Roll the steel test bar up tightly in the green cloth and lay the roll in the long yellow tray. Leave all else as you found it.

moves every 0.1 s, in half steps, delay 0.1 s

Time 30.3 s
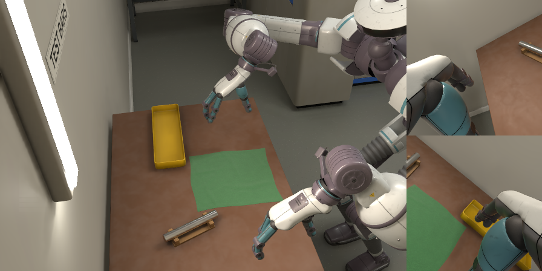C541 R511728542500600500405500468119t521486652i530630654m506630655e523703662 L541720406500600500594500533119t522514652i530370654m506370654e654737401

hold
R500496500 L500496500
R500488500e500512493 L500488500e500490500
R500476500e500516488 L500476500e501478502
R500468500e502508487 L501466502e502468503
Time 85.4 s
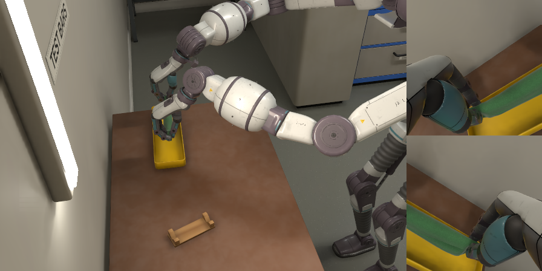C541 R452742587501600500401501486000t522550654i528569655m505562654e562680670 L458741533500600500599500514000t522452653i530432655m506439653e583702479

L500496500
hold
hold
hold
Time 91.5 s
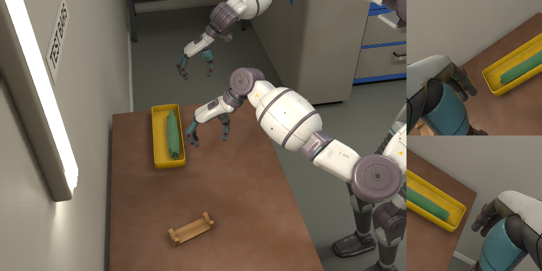C541 R481733615500600500401500486070t521513653i530603655m506603654e588662700 L494732516499600500599501514070t521487653i530397655m506397654e602706442

hold
hold
hold
hold
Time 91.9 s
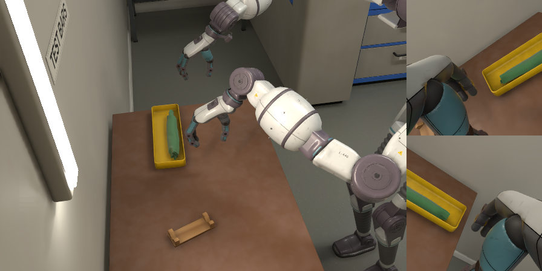C541 R482733615500600500401500486070t521513653i530603655m506603654e588662700 L495732516500600500599500514070t521487653i530397655m506397654e601706442

hold
hold
hold
hold
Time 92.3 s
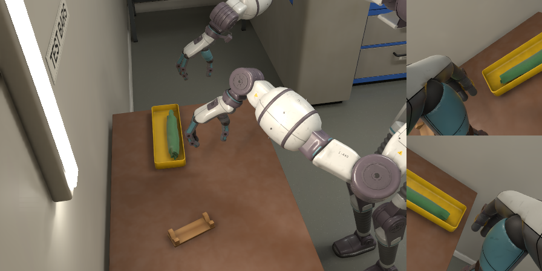C541 R481733615500600500401500486070t521513653i530603655m506603654e588662700 L494732516500600500599500514070t521487653i530397655m506397654e601706442

hold
hold
hold
hold
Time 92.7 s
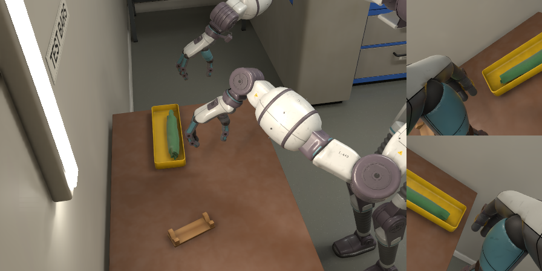C541 R481733615500600500401500486070t521513653i530603655m506603654e588662700 L494732516500600500599500514070t521487653i530397655m506397654e601706442

done
